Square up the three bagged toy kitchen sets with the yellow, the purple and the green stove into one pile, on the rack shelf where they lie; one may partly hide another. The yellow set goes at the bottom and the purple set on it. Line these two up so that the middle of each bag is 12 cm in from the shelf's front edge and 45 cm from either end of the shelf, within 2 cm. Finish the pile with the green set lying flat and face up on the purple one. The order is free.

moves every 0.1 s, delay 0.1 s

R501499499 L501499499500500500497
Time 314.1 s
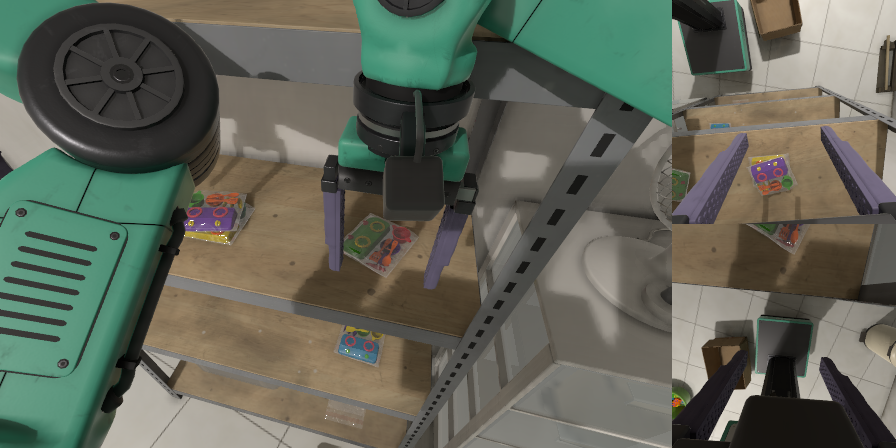C544 R514557300500600500597500476080e577522275 L409544319500600500403500524080e473516298

L498503501502498500500e501499499
L494510504506494500493e502497497
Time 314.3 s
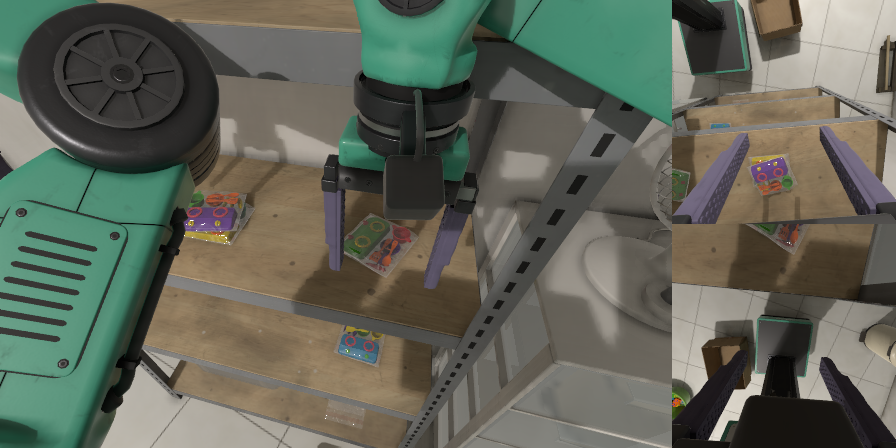C544 R514557300500600500597500476080e576522275 L409544319500600500403500523077e473516298

R500500498 L485520508509491503500e504496496
L474530514512489507494e505501499
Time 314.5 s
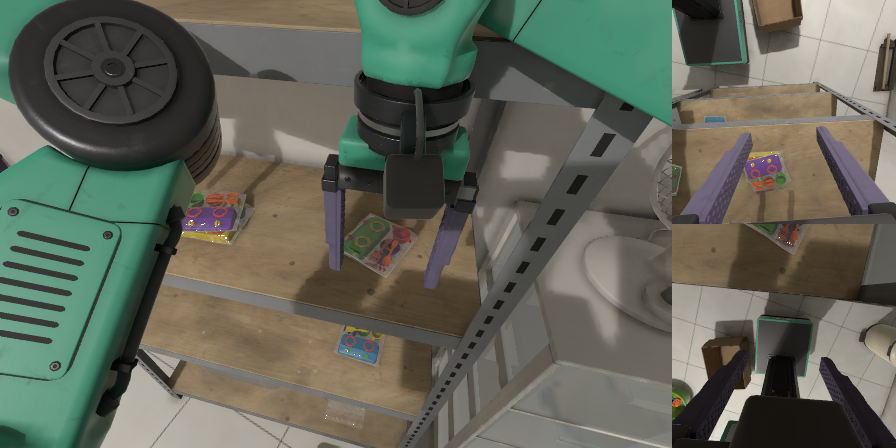C544 R514557300500600500597500476080e576522275 L407547321500600506402499518071e473515297

L466536516511490511500e504512506
L462538514507493515494
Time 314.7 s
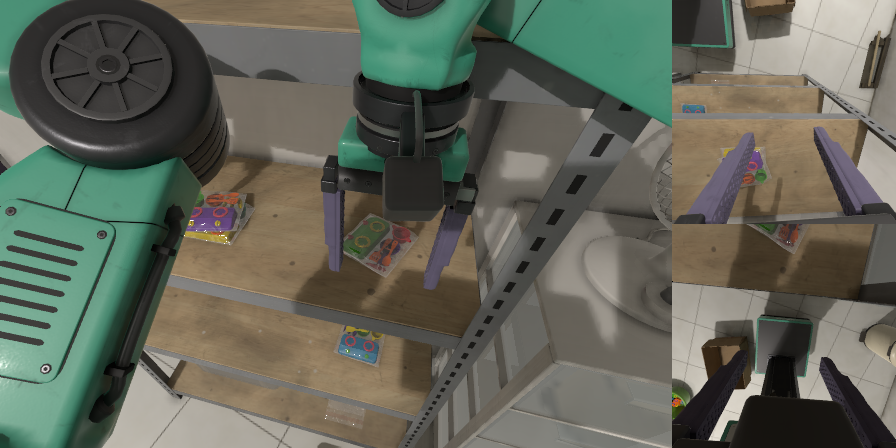C544 R514557300500600500597500476080e576522275 L399557326491598515401489508065e474517298

L462540511502496518500
L464543507497498520494
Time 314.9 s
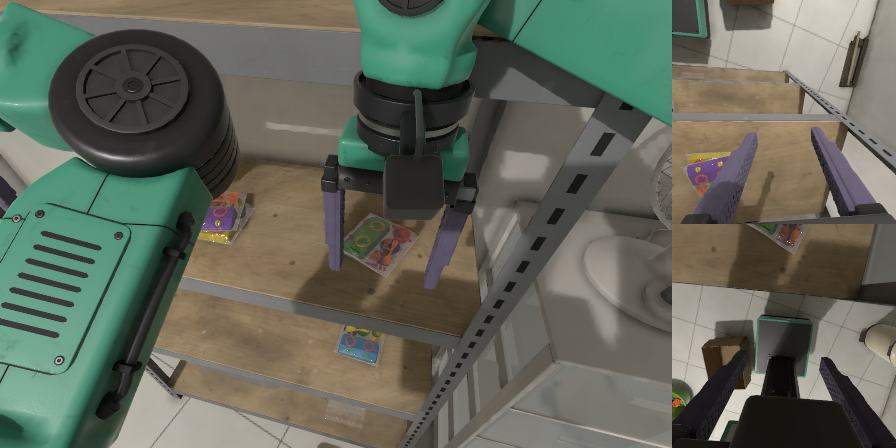C544 R514557300500600500597500476080e577522275 L390565328478596516403477504059e474523301

L471545505491501519500
L479546504486504517497
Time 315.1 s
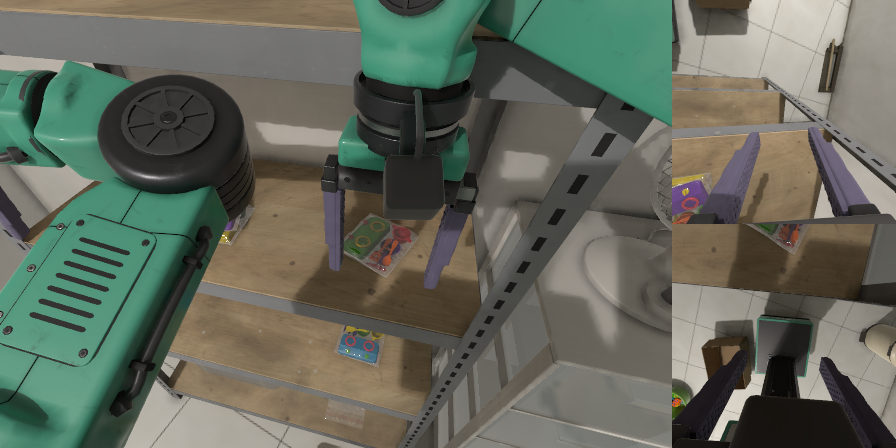C544 R514557300500600500597500476080e577522275 L385573329468594512406467505053e475526303

L487541504486505514500
L494532503488505509500
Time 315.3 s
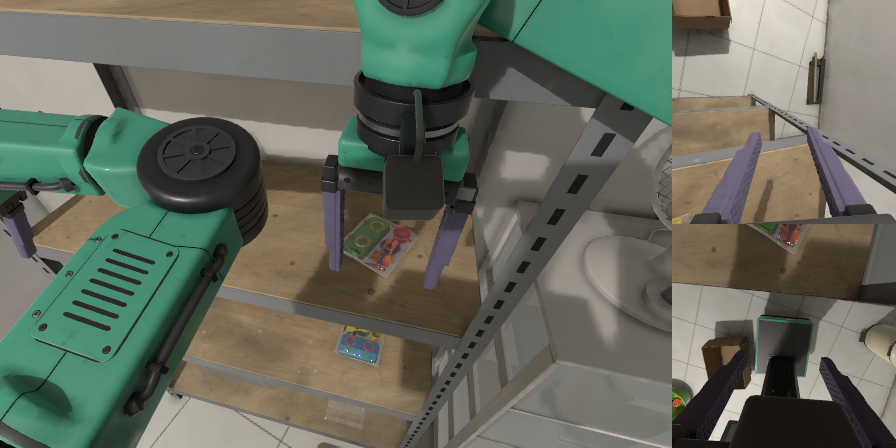C544 R514557300500600500597500476080e577522275 L381583330458591503410458512050e476535305

L498519501492504505500
L500506500
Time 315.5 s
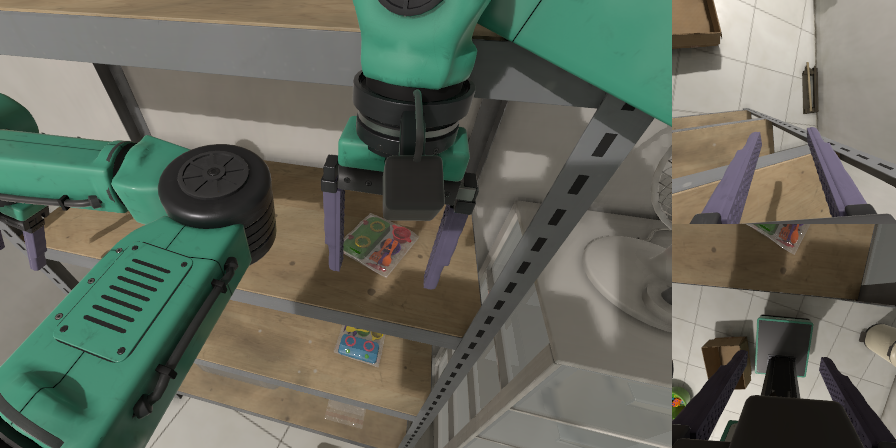C544 R514557300500600500597500476080e577522275 L380589331453588497413454519050e477541305

L501500499
hold
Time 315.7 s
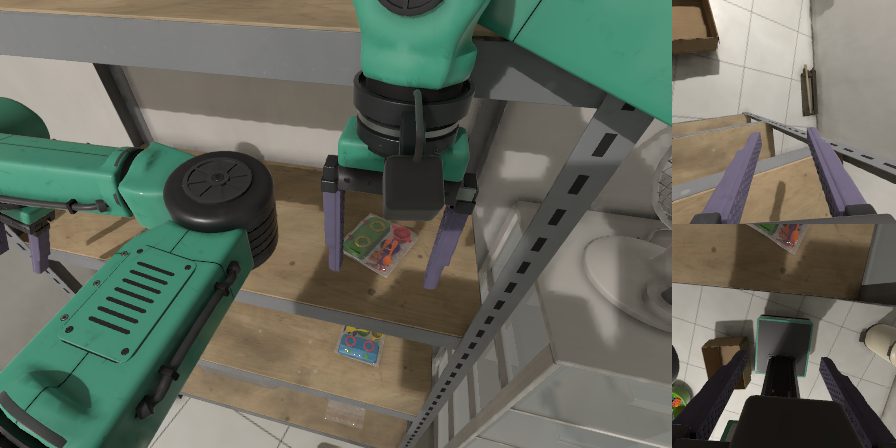C544 R514557300500600500597500476080e576522275 L379590331452588497414453520050e477543306

hold
hold
hold
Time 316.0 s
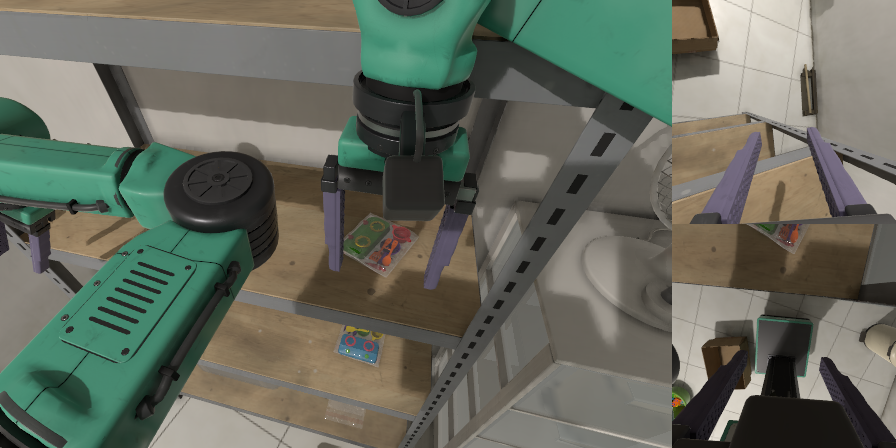C544 R514557300500600500597500476080e576522275 L379590331452588497414453520050e477543306

L501498498
hold
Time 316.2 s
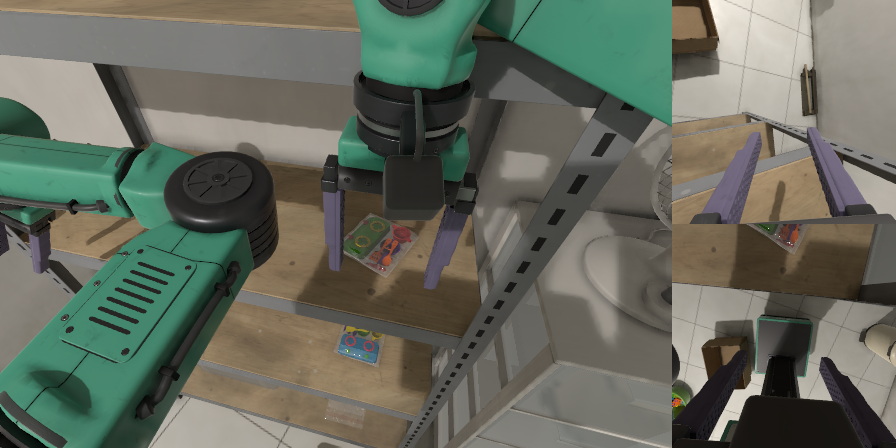C544 R514557300500600500597500476080e576522275 L379590331452588497414453520050e477543306

L501498498
hold
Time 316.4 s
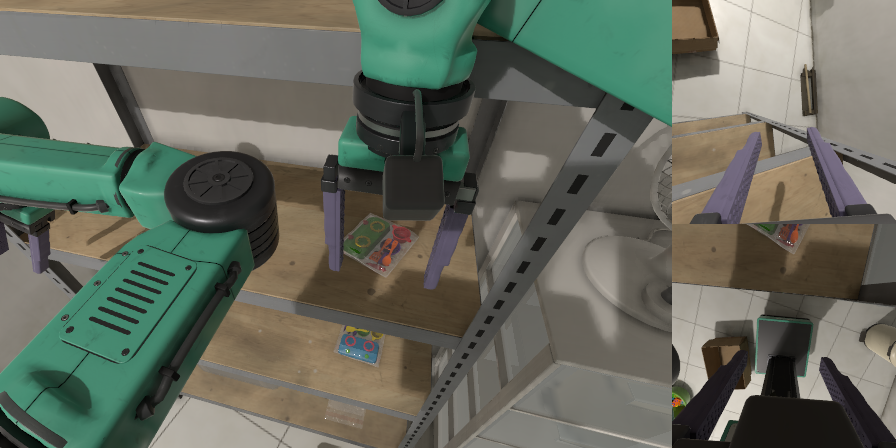C544 R514557300500600500597500476080e576522275 L380590331452588497414453520050e478543306

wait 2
R501498499
R501496499e500497500 Le500496500
R500494498e500494500 Le500494500
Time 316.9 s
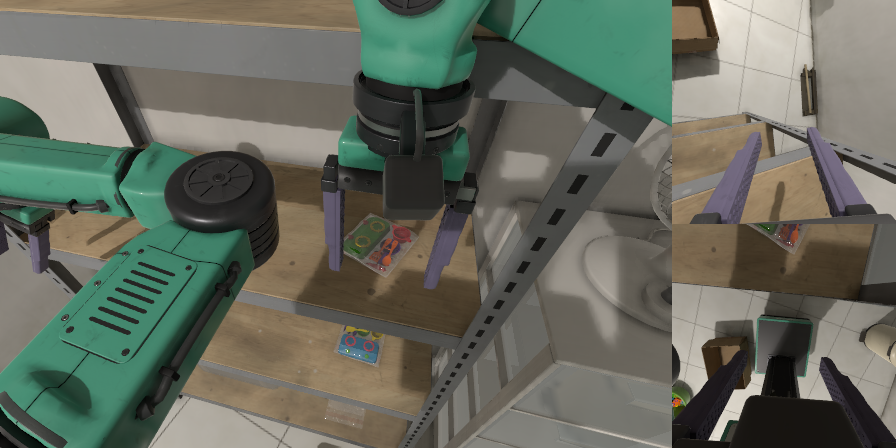C544 R514557300500600500597500476080e576521275 L380590331452588497414453520050e478542306

R500492498e500492500 Le501495500
R501490498e500491501 L500500499e501495500
